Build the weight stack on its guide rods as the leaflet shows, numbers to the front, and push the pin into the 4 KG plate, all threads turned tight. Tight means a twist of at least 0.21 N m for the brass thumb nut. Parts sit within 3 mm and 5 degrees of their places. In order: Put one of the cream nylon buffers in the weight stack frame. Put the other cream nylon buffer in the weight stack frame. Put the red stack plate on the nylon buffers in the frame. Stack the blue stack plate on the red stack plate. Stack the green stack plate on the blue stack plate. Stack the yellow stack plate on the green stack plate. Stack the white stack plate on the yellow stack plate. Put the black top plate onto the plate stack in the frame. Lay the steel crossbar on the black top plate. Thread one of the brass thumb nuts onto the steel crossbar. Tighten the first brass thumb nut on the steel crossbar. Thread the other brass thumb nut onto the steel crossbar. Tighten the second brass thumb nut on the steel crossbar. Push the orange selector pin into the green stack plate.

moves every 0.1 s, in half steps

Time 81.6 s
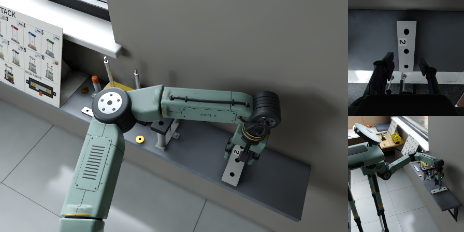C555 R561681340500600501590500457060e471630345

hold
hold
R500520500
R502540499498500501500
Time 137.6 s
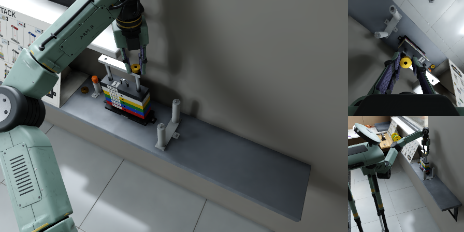C555 R479634389500600499403500476027e421612331

hold
R498500504501452502510e498486492
R498500504501402502500
R498500501501380502500e496476486
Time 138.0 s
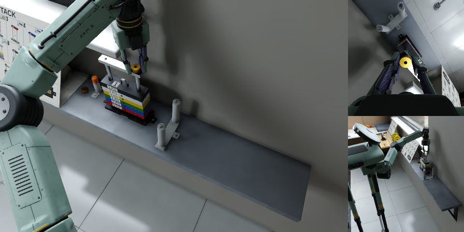C555 R479634389499600500416499446033e421610331

R500502500502380499500
R500500500502378499500e497474483
R500500500500378500500
R500498500500382500500e501474486
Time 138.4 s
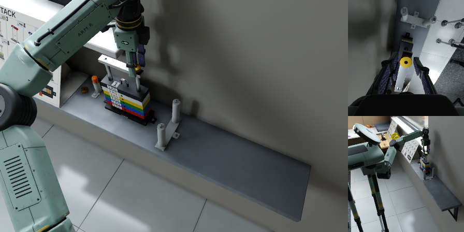C555 R479634389499600500488500401037e421605328

R500500500500382500500
R500500500500380500500e500476484
R500500500500382500500e500492493
R500498500500382500500
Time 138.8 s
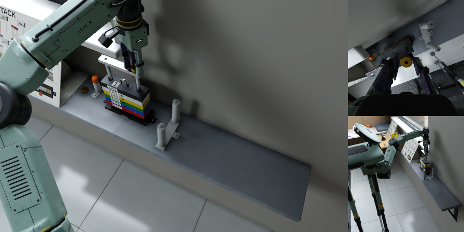C555 R479634389499600500568500426037e421601325

R500500500500380500500e498504501
R500500500502380499500
R500502500500380500500e497502499
R500500500500380500500
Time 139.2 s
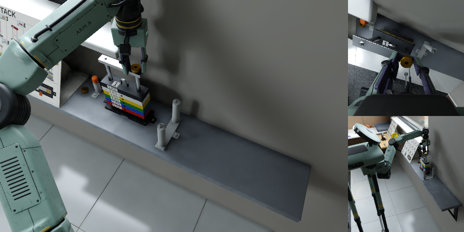C555 R479634389500600500600500504037e421601325

R500500500500380500500e502498499
R500500500500382500500e499504503
R500500500500382500500
R500500500500380500500e499504503
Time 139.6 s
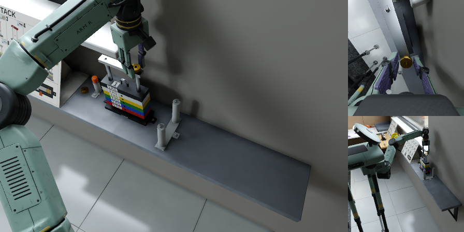C555 R479634389500600500562500579037e421601325

R500500500501396502480
R500500500500480500500
R500500500500568500500
R500500500500616500500e496524514
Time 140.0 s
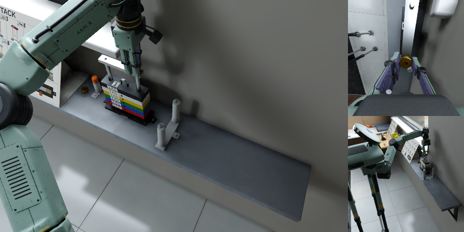C555 R479634389500600500545500589028e421603326

R499500498500626500500
R499500498498624501500e500524512
R499500498498626501500
R498500497498626501500e500524512
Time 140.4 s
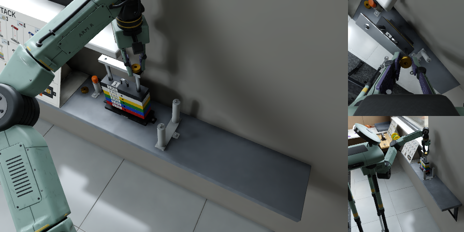C555 R479634389500600500598500520027e421608329

R496500498498624501500
R496500498498626501500e499508503
R496500498498626501500e500492496
R495500499500624500500
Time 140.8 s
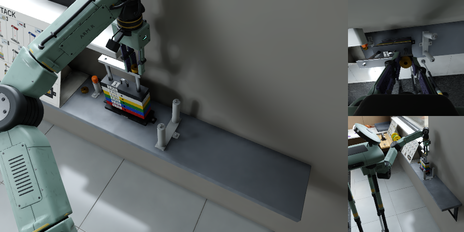C555 R480634389500600500578500437027e421610330

R495500499500628500500e497500499
R495500499498628501500e498494497
R496500500498626501500
R497500502500624500500e500498500
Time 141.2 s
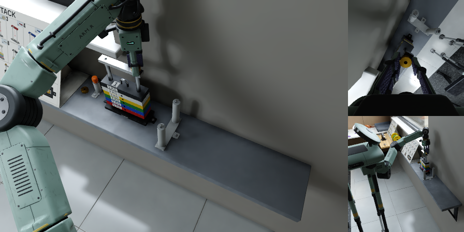C555 R479634389500600499498499400028e421611331

R498500501500616500500e499490494
R500500500500578500500
hold
R501498497500508500500
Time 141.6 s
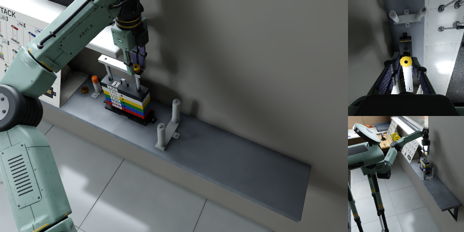C555 R479634389500600499446499416028e421610330

hold
R501498497500502500514
R501496497
R501492497
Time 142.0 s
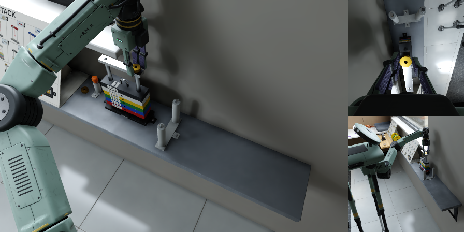C555 R479634389500600500445499416035e421610330

R500492500
R499490503500500500503
R498478501
R492468502502494499500
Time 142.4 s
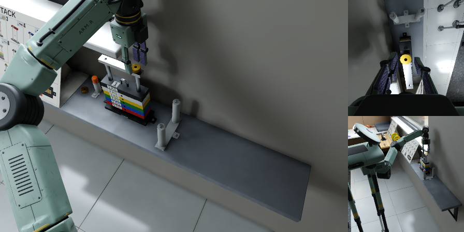C555 R479630389500600500446500416041e422609330

R471474510503480501500
R447490517504464502500e481488483
R425500526504448502500e471490478
R410504528504434502500e467492475
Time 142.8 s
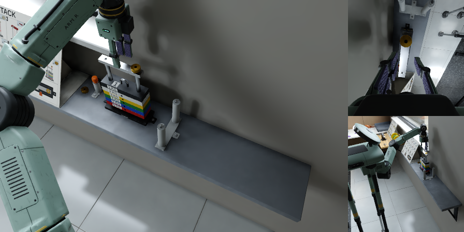C555 R466628393498600502473501404041e419606327

R407506527504430502500e468496477
R407508527505428501500e469496479
R409510526505428501500e472496480
R414512520505430501500
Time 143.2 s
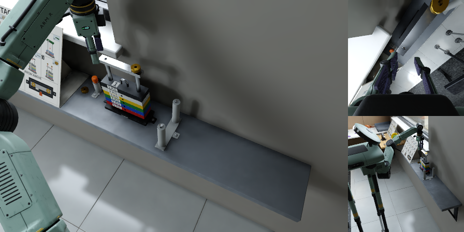C555 R447630398496600503525504403041e413605323

R420514517505430501500
R420518514505428501500
R425522511506428503500e474502480
R433526505508428502500e472500477
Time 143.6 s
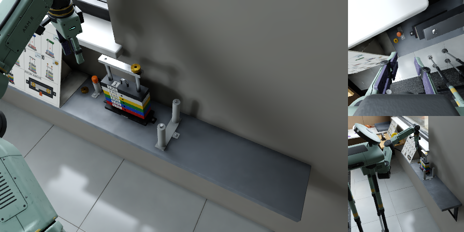C555 R431634401493600505570509429041e408606320

R442530497508430502500e469504474
R448536491507430500500e466508474
R462544483509430499500e461510470
R471552475509428499500e458512464
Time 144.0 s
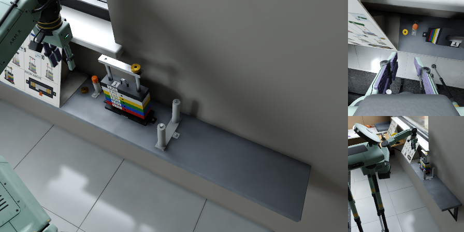C555 R421642398489599506596512473041e401608314

R481558479509428499500e465516472
R488560488511428498500e474514480
R495564503511428498500e486514492
R497566515511428498500
